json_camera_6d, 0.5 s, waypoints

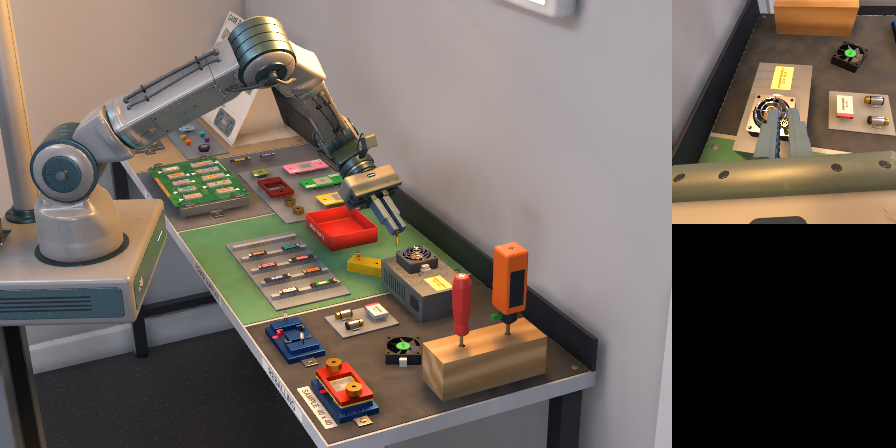R 112 4 1978, 50 78 -38, -81 27 -52, 8. Base. Camera 943, -3 -91 -41
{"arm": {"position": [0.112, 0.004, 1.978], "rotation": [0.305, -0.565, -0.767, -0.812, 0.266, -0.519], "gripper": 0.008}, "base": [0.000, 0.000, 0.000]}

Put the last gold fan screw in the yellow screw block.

{"arm": {"position": [0.082, 0.024, 2.051], "rotation": [0.214, -0.539, -0.815, -0.905, 0.205, -0.373], "gripper": 0.005}, "base": [0.000, 0.000, 0.000]}
